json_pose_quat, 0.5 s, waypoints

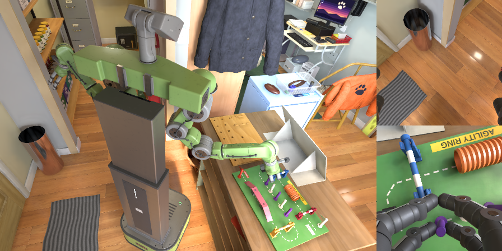R 198 -627 101, 21 -37 -91, -87 -49 0, 0, tips 18 -8 146, 18 6 146, -18 13 146, -18 -11 146. L 138 678 314, 8 49 -87, 99 -17 0, 126, tips 18 74 147, 18 -74 147, -18 -74 147, -18 74 147. Base. Camera -605 -420 1093, 67 25 -70, 41 -91 6
{"right": {"position": [0.198, -0.627, 0.101], "rotation": [0.110, 0.844, -0.491, 0.186], "gripper": 0.000, "thumb": [0.018, -0.008, 0.146], "index": [0.018, 0.006, 0.146], "middle": [-0.018, 0.013, 0.146], "ring": [-0.018, -0.011, 0.146]}, "left": {"position": [0.138, 0.678, 0.314], "rotation": [0.166, -0.740, -0.622, -0.196], "gripper": 0.126, "thumb": [0.018, 0.074, 0.147], "index": [0.018, -0.074, 0.147], "middle": [-0.018, -0.074, 0.147], "ring": [-0.018, 0.074, 0.147]}, "base": [0.000, 0.000, 0.000]}

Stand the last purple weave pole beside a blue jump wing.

{"right": {"position": [0.198, -0.627, 0.100], "gripper": 0.018, "thumb": [0.018, -0.017, 0.147], "index": [0.018, 0.018, 0.147], "middle": [-0.018, 0.017, 0.146], "ring": [-0.018, -0.018, 0.147]}}
